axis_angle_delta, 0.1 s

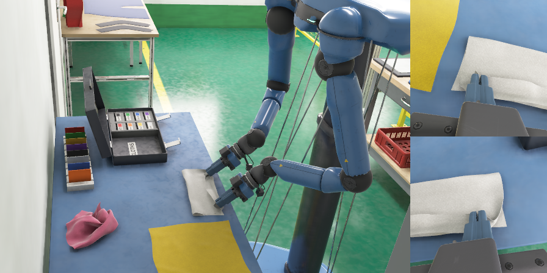R 328 -101 26, 77 0 -64, 0 -100 0, 2. L 339 97 27, 76 0 -64, 0 -100 0, 2. Base. Camera 792 1426 1102, -23 -83 -50, -97 23 8

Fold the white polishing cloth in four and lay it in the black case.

right position: 0.0 0.0 -0.1; rotation: -0.44 0.65 -0.62 0.2; gripper: 0.0
left position: 0.0 0.1 0.0; rotation: 0.56 0.49 0.66 0.2; gripper: 0.0
base: 0.0 0.0 0.0
